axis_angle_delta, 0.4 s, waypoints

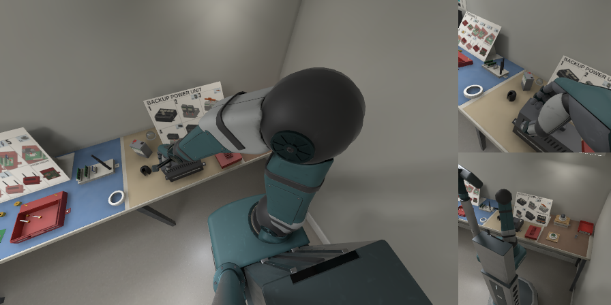R 373 330 1010, -9 37 -92, 96 28 2, 39, tips 15 20 124, 21 74 125, 4 74 125. Base. Camera 8 154 1570, 53 -15 -84, -27 -96 0

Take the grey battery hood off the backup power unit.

position: 0.0 0.0 0.0; rotation: -0.34 -0.89 -0.30 0.8; gripper: 3.9; thumb: 0.0 0.0 -0.1; index: 0.0 0.1 0.0; middle: 0.0 0.0 0.0
base: 2.5 -0.2 -6.9
